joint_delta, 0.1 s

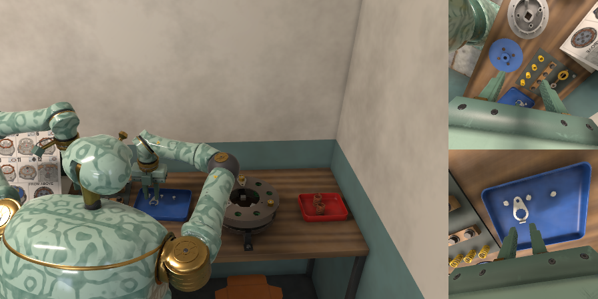R joints 119 5 -97 85 -110 103 35, 516 35 55, 0 0 -100, 20 -98 0, 24. L joints 139 53 -81 131 -98 127 -12, 359 200 205, 0 0 -100, 77 64 0, 66. Torso joints 168. Base. Camera -513 -494 991, 81 22 -55, 27 -96 2

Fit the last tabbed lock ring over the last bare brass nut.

R490501495507491489513500 B500500500
